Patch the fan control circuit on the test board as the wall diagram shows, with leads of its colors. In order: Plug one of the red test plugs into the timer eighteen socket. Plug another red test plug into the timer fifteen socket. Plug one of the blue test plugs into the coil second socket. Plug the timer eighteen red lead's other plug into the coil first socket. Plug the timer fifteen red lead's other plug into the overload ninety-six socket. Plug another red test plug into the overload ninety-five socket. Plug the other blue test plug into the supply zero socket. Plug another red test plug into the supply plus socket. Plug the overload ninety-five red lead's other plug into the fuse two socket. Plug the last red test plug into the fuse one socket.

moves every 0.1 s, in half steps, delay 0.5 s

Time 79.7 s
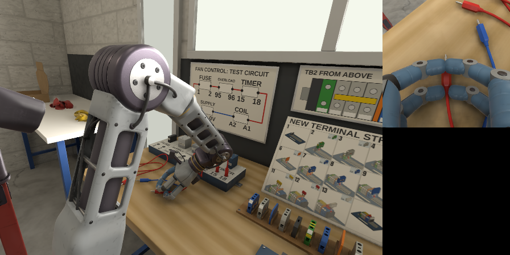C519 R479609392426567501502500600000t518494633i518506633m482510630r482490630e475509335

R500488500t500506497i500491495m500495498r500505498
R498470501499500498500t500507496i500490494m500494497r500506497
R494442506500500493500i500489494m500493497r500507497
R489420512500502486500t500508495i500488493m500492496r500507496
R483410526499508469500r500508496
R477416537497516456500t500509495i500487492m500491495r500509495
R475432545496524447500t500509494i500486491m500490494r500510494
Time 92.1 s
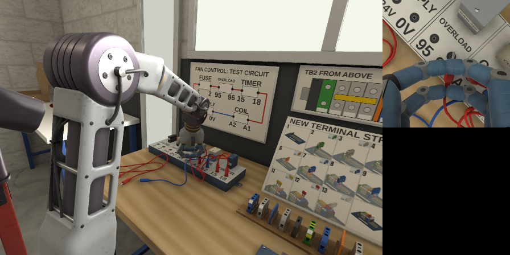C519 R503593431496593536599499514000t518495631i518505631m482506629r482493631e463506329

R493494507472458480500t500507495i500487492m500491495r500511492
R494496506474458479500t500508494i500486491m500490494r500512491
R493496504476456475500t500509494i500485490m500489493r500514490
R493498504477456472500i500484490
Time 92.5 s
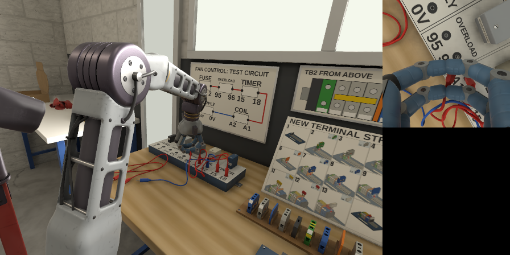C519 R501589432496599513591498542000t518495631i518505631m482506630r482493631e466509340

R496498505478458471500t501510493i500484489m500488492r500515489
R499500506481458472500t501511493i500483488m500487492r500516489
R499500506484458469500t500511492i500482487m500486491r500517488
R499500506488456467500t500512492i500481487m500486490r500517487
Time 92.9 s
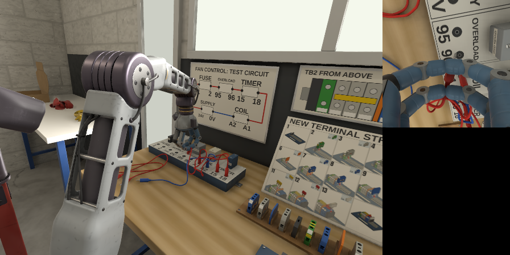C519 R500588433509599493574498568000t518494631i518505632m482506630r482492632e466512349

R500504507489456466500i500481486m500485490r500518487
R502506506492458467500t500513491i500480485m500484489r500519486
R503508508494462470500i500479485
R503506508498468475500t500513490i500479484m500483488r500520485
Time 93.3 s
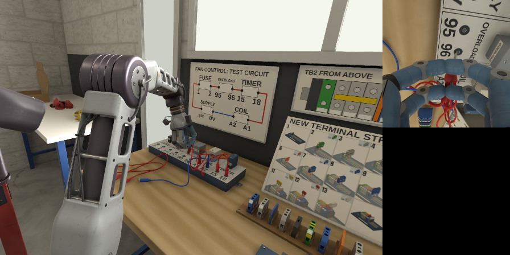C519 R500587434532594484549498587000t519495631i518505632m482506630r482492632e462513353

R505510511499478484500t500514490i500478483m500482487r500521484
R505510511500490493500t500514489
R504508507501498497500t500515489i500477482m500481486r500522483
Ri500476481m500480485r500522482
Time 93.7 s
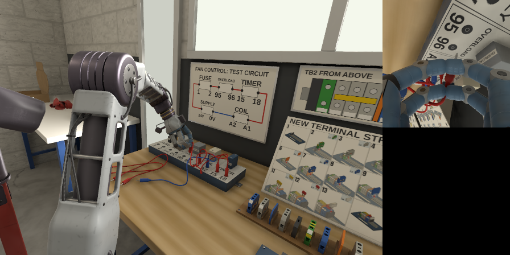C519 R501588435556582491519498598000t519495631i518505632m482506630r482492632e457512350

Rt500516488i500476480r500523481
Ri500475480m500479484
R499500498t500516487i500474479r500524480
R494496492t499517487i500474478m500478483r500525479
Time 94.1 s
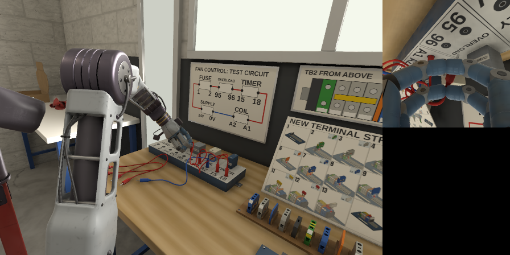C519 R503589438567574500502498600000t519495631i518504632m482506630r482492632e456511349

R488494479t499517486i500473477m500477482
R479490461500498507500r500525478
R473490448499496517500t500518486m500477481r500526478
R473490441499494534500i500472476m500476481r500527477
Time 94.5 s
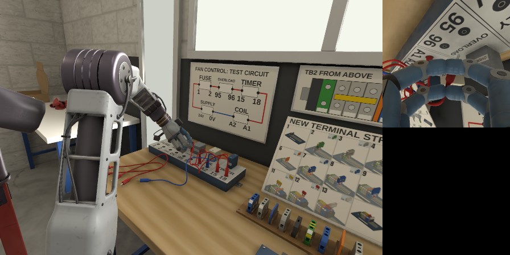C519 R503589438568574500502497600000t519495631i518504632m482506630r482492632e456511349

R476496442498492547500t501519485i500472475m500476480r500527476
R478496445498492554500i500471474m500475479r500528475
R479498451496492555500t501519484
R483500453496490555500t500520484i500470473m500474478r500528474
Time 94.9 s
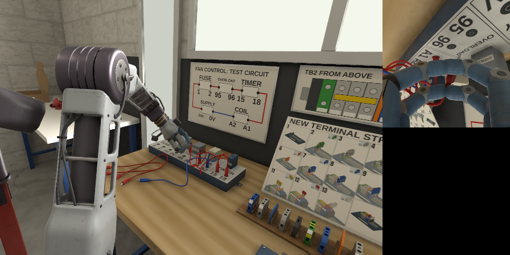C519 R501589435567574500502498600000t518495631i518504631m482505630r482492632e455510345

R486504454494490557500t500520483i500470472m500473477r500529473
R487506456493490558500t499519484i500471473m500474478r500528475
R488508457492490556500t499517486i500473477m500477481r500525479
R488510457492490556500t500515489i500476481m500480485r500522483
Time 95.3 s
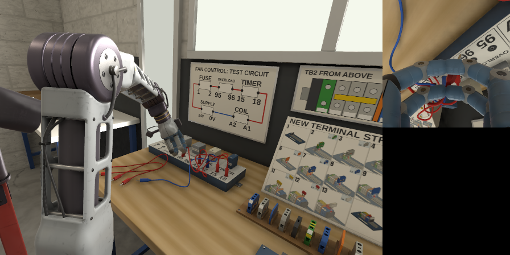C519 R494588422541591503497498600000t518495631i518504631m482506630r482493632e456506330

R490514456492490556500t500513491i500479485m500483488r500518486
R491518458491490554500t500510493i500483488m500487491r500515489
R491520458489490555500t500508495i500486491m500491494r500511492
R492528460486490555500t500505497i500490495m500495497r500507495
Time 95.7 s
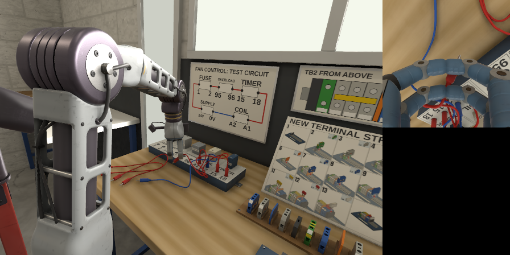C519 R489589412502600501491499600000t519495631i518504631m482506630r482493631e458505325

R492536460487490552500i500492496m500496498r500506496
R492546460490492543500t500505497i500492495
R492554462493494533500
R493556471495496518500
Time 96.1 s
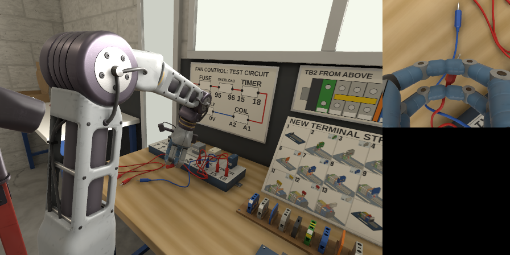C519 R486591403463593495484499599000t518495631i518504632m482506630r482493632e463506328

R493552483497498507500m500495497
R496538491
R497524495
R499510498
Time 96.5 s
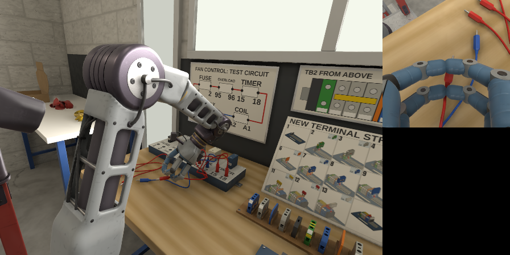C519 R483597395433573485478500597000t518494631i518505633m482507630r482492632e473510337

Ri500490494r500507495
Rt500506496m500494497r500508495
Rt500507496i500489493m500493496r500509494
hold
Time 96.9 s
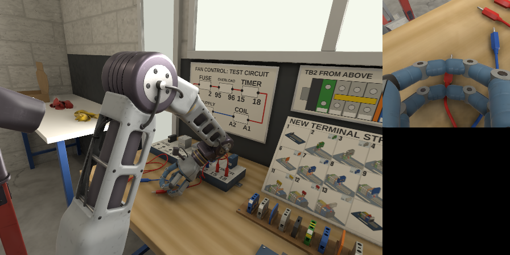C519 R482607390427567482476500597000t518494631i518505632m482507630r482492632e478512341

Rt500501497i500495495m500498498r500503496
R500500500t500491499i500508498m500508500r500493498
Rt500485500i500517499m500515501r500486499
Rt500486502i500517500m500517502r500485501
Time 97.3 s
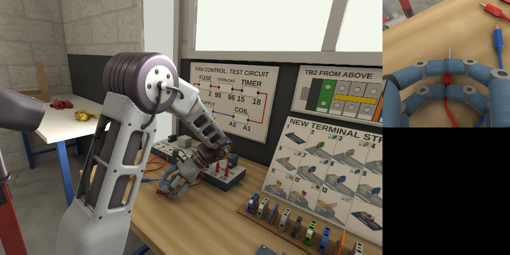C519 R482608390428567483476500597000t518494631i518505632m482506630r482492632e478512341

Rt500491501m500510501r500490501
Rr500496500
Rt500499499r500499500
hold
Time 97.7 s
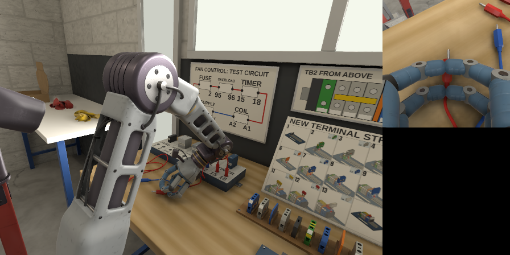C519 R482608390428567482476500597000t518492630i518506631m482507629r482491630e478512341

hold
hold
R503496501
R506494501
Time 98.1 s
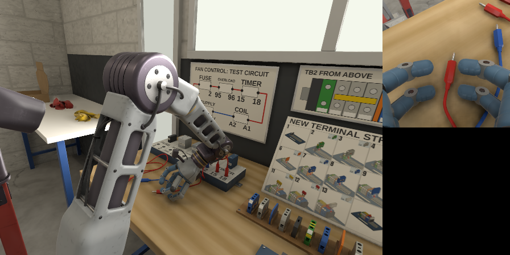C519 R482608390428567482476500597029t518477632i518522631m482522631r482477631e478512341

R509492503
R512490504
R515488504
R514490503
R508494502
hold
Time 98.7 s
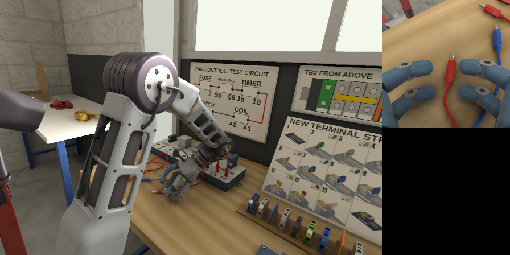C519 R482608390428567482476500597029t518477631i518523631m482522631r482477631e478512341

hold
hold
R492508498500510500500t500504500i500496500m500496500r500503500
R483514499500522500500t500506500i500495500m500495500r500505500
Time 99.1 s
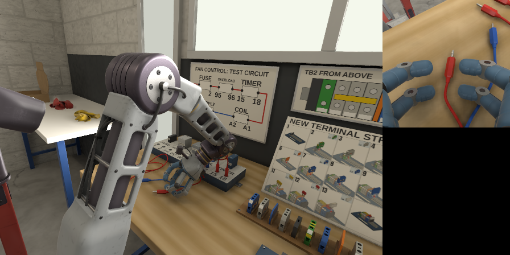C519 R485605391428567482476500597029t518477631i518523631m482522631r482477631e479512341

R477518498500528500500i500495500m500495500r500505500
R480518499500526500500t500503500i500495500m500495500r500505500
R487510499500518500500t500502500i500495500m500495500r500505500
Rt500502500i500495500m500495500r500505500
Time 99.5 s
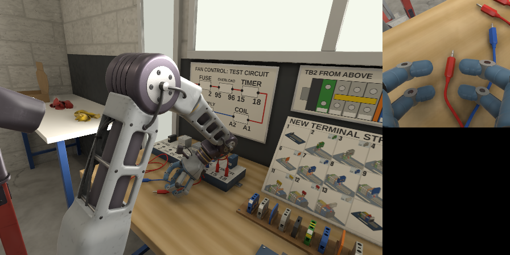C519 R485605391428567483477500597029t518478631i518523631m482522631r482477631e479512342

Rt500503500i500495500m500495500r500504500
Rt500504500i500495500m500495500r500505500
Rt500504500i500495500m500495501
R500502500t500504500i500495500m500495501r500504501
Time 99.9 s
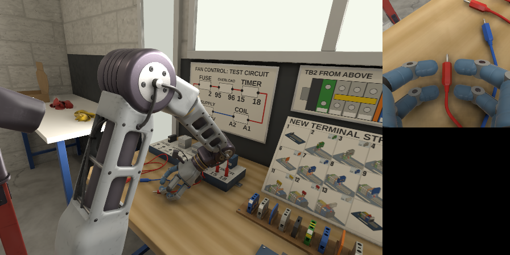C519 R481609391426567496494500600017t518483631i518516631m482516630r482483630e477511338

Rt500504500i500495500m500501501r500499501
Rt500504500i500496500m500501500r500499500
Rt500504500i500497500
Ri500499500m500499500r500501500
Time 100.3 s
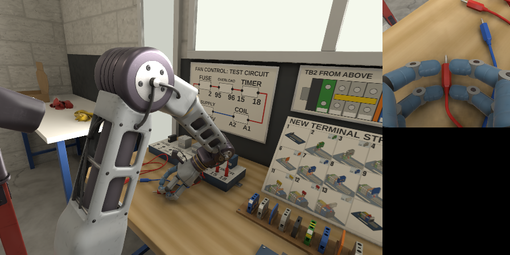C519 R481609391426567497496500600007t518487631i518511631m482511630r482489630e477510337

Rt500501498i500496498m500496499r500504499
Ri500496497
Rt500502498i500495497m500495498
hold
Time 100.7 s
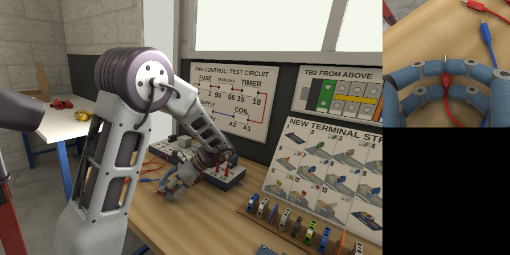C519 R481609391426567497496500600000t518492631i518506631m482510630r482489630e477510337

Rt500504498i500494497m500494497r500506497
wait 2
Rm500493497r500507497
R500494500t500504497i500493496m500493496
R498480501t500505497i500492495m500492496r500508496
R495456503501500497500m500491495r500509495
R491428508501502490500t501506497i500491495m500490495r500510495
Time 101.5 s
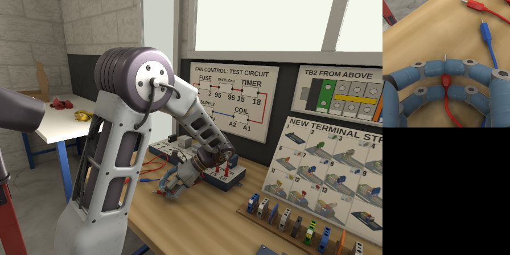C519 R481609391426567497496500600000t518492630i518504630m482509630r482490630e477510337

R484412520500508478500t501506496i500490494m500489494r500511494
R478412532499516462500t500507495i500489493m500489493
R473424539498524451500m500488492r500512492
R475442545497532449500t500508495i500488492m500487492r500513492
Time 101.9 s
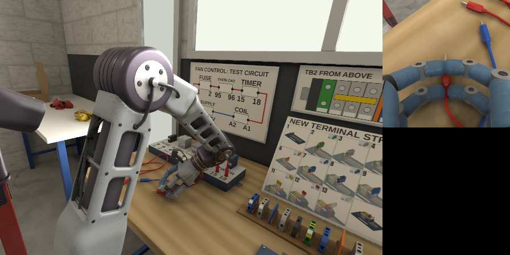C519 R481607391426567497496500600000t518493630i518504630m482509630r482490630e476510336

R480460549494534448500i500487491m500486491r500514491
R486472550491534446500t500509495i500486491m500485491
R494480552488528446500t500509494i500486490m500485490r500515490
R502488554484518443500t500510494i500485490m500484490r500516490
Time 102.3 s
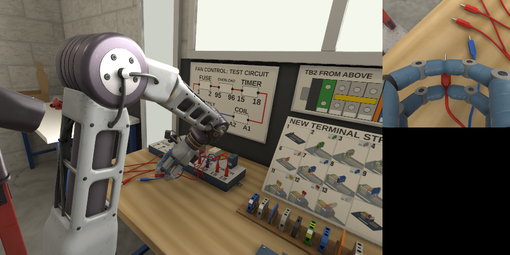C519 R478592395437578501502501600000t519493630i518504630m482509631r482490631e465506326

R511492555484502441500t500510493i500484489m500483489r500517489
R519496554484488441500t500511493m500482488
R530502552487476444500i500483488r500518488
R539510551489470445500t500511492i500482487m500481487r500519487
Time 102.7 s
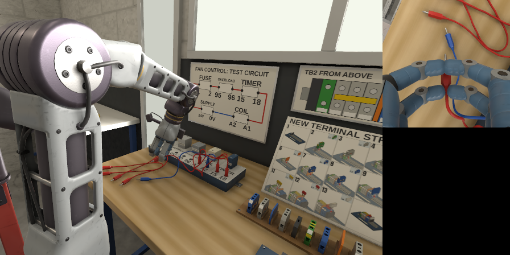C519 R475583405472596506524501597000t519493630i518504630m482508631r482490631e456505316

R550516553492470445500t500512492m500480486r500520487
R560524558495474446500t500512491i500481486m500480485r500521486
R567532561497480452500t500513491i500480485m500479485r500521485
R568536558499488462500m500478484r500522485
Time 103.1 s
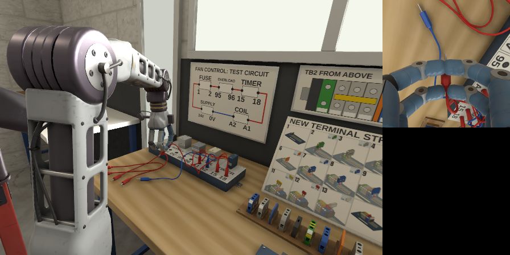C519 R478581416514599496528500596000t518494630i518504630m482508631r482490631e456505326

R557534546499494474500t500514490i500479484m500477483r500523484
R542526530i500478483r500523483
R523514516t500515489m500476481r500524482
Ri500477482m500475481r500524481
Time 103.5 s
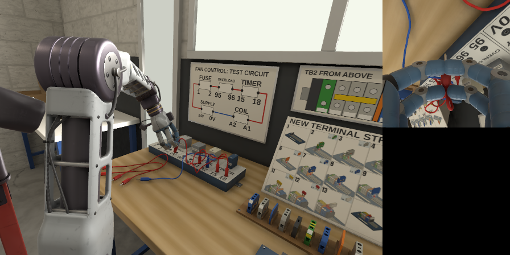C519 R490583427551586497508499600000t519494630i518504630m482508631r482490631e455508338

Rt500515488i500476481m500475480r500525480
R500500500t500516488i500476480m500474479r500526480
Ri500475480r500526480
R501504502t500517487i500475479m500473478r500527478
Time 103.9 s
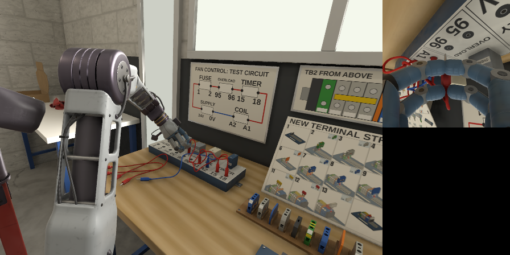C519 R501589437567574499502500600000t519494630i518504630m482509631r482491631e455511349

R503510501501500497500i500474478m500472477
R503514501499500496500t500517486i500474477r500528477
R502514499t500518486i500473477m500471476r500529477
R500516500i500473476m500471475r500529476
R500520500t499519485i500472475m500471474r500530475
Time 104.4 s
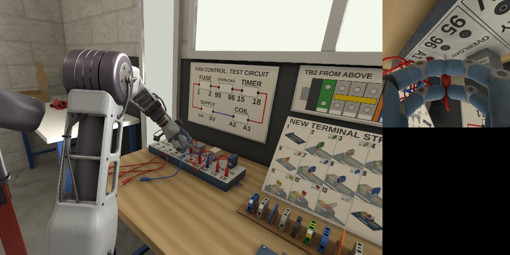C519 R503590438567574499502499600000t519494630i518504630m482508631r482490631e456512350

R500522500
R502522499
R503526501t501518485m500470474
R503528501
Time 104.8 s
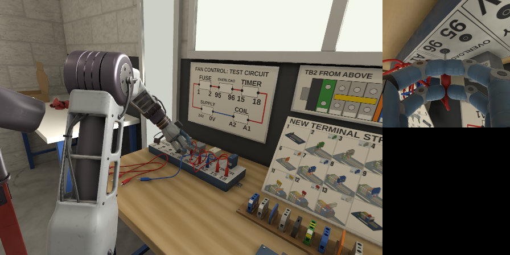C519 R503592438569573499502499600000t519494630i518504630m482508631r482490631e456512351

R504526499
Rm500471475
R506510498m500471476r500529477
R504498499
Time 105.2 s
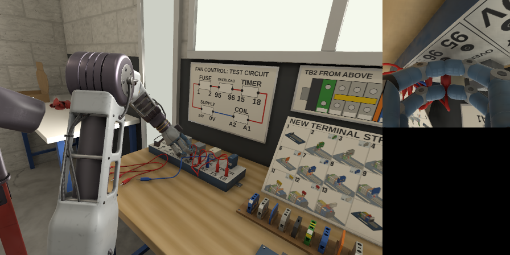C519 R503596438569573499502499600000t517494630i518504630m482509631r482490631e456513352

R504492499r500529477
Rt499516487i500474478m500472478r500528479
Rt499513490i500479483m500477483r500523483
Rt500508493i500485488m500481487r500518488
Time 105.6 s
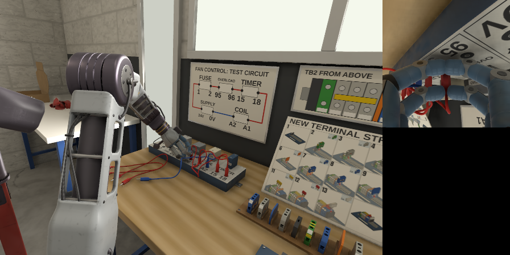C519 R503598438569572500501499600000t519494630i518504630m482508630r482490630e455513353

Rt500504496i500491493m500487492r500513492
R504496499t500501497i500495495m500490494r500510494
Rt500492499i500508499m500501497r500499497
R497494499t500481502i500522501m500514499r500487499
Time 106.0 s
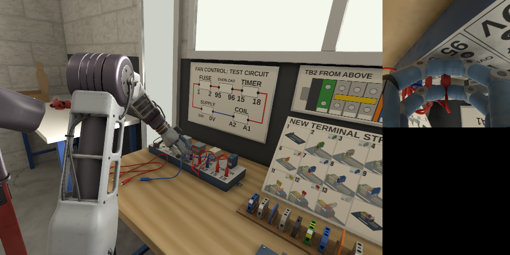C519 R502598438569573499502500600000t519494630i518504630m482508631r482491631e456513353

R487488499t500478502i500526502m500518500r500483500
R468480495500496507500t500485502i500519502m500516502r500484502
R447474489499490517500t500495500i500509501r500492501
R433472482497482528500i500502500m500503500
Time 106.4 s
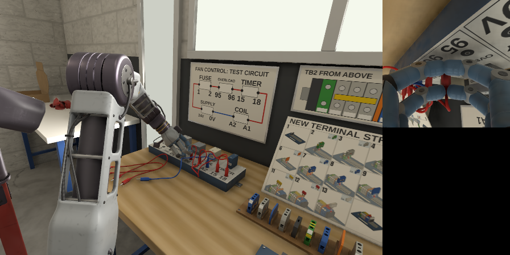C519 R503597438569573499502499600000t518492629i518504629m482508631r482491631e456513353

R430476477496472541500t500502500
R432480473494468549500i500499500
R438482472491466552500
R442488474487464552500i500499500
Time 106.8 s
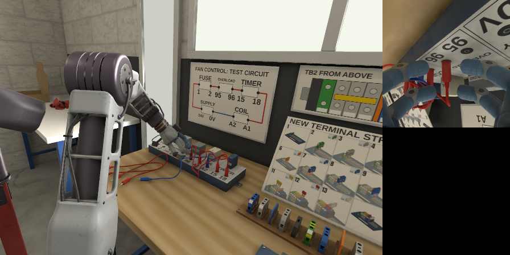C519 R500595438567574500501500600039t518471631i518527630m482523630r482477630e455512351

R446490473484464552500t500501500i500499500
R449494474478464550500
R452496474476464550500t500501500i500499500
R453500476472464548500i500499500
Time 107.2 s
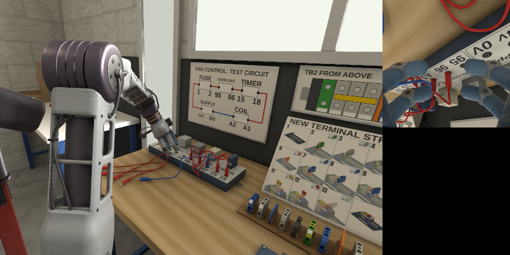C519 R485590434545589508483500599041t518472631i518529630m482526631r482474630e454508338

R456502477471464546500
R458506477467464544500
R461508478464464543500
R462514479460464541500
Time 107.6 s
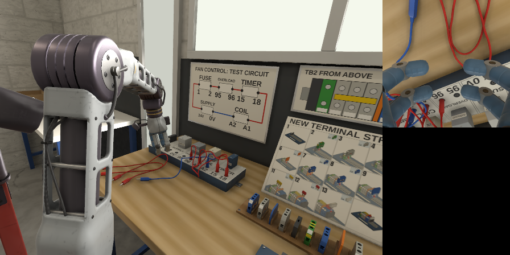C519 R472589428509599504459500591039t518473631i518528630m482526630r482474630e456507334

R465518480458464538500
R468524485459466532500
R475528488463470527500
R482532491472478519500
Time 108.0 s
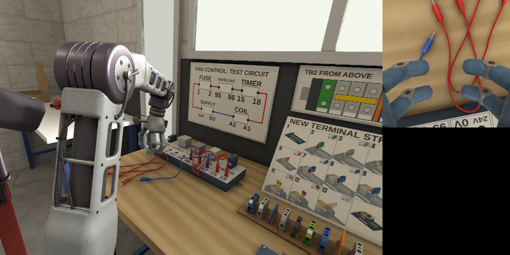C519 R462588422478596482437500578038t518473631i518527630m482526630r482474630e459509342

R489528495483488511500
R496520498
R500510500
hold
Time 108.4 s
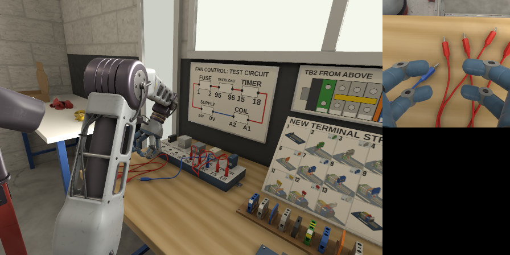C519 R454591418463578450419500559038t518473631i518527630m482526630r482474630e462516359

R500502500
hold
R498506494t500504500i500497500m500497500r500503500
R493514486t500505500i500495500m500495500r500505500
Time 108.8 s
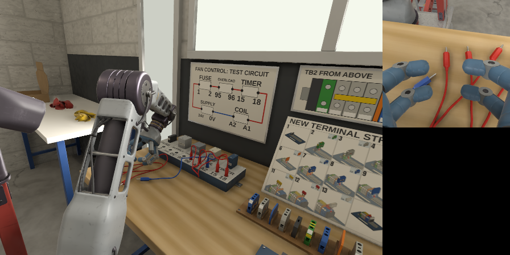C519 R451596416462567436414500550038t518473631i518527630m482526630r482474630e462522369

R486526476499498498500
R479536466t500503499i500495500m500495500r500505500
R476540461500498500500i500495500m500495500r500505500
R478538464t500502500i500495500m500495500r500505500
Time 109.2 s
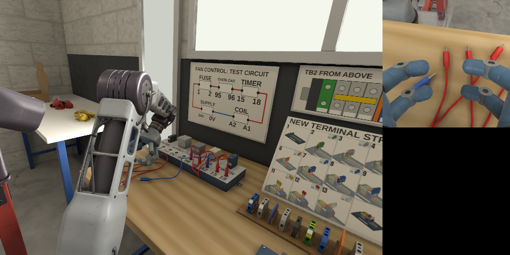C519 R451597416462567436414500550037t518473631i518527630m482526630r482474630e462522369

R485532474t500503500i500495500m500495500r500505500
R493524486t500503500i500495500m500495500r500505500
R496514493t500504500i500495500m500495500r500505500
Rt500504500i500495500m500495500r500505500
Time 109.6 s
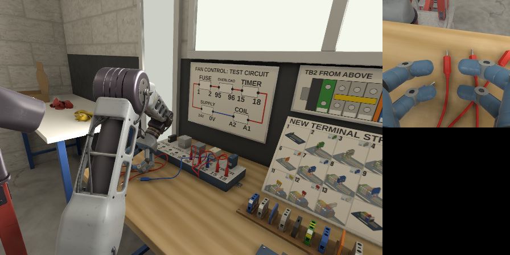C519 R448603410463567435413500550026t518479630i518521630m482520630r482480630e461520367

Rt500504500i500495500m500496500r500504500
R500504500t500504500i500495500m500496501r500504501
Rt500504500i500495500m500496501r500504501
Rt500504500i500495500m500496501r500504501
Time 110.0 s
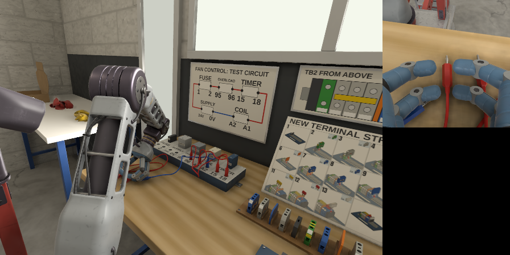C519 R445609405463567435413500549017t518482630i518515630m482515630r482485630e460519365

Rt500505500i500495500m500501500r500499500
Rt500505500i500497500
Rt500504500
Rm500500501r500500501
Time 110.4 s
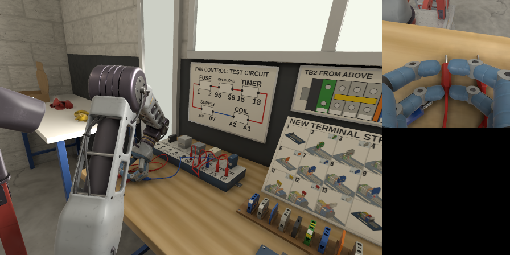C519 R445609405463567435413500549006t518487631i518509630m482510630r482490630e459519365

Rt500501498i500496497m500497499r500503499
hold
Rt500502498i500495497m500496499r500504499
Rt500502499i500496498
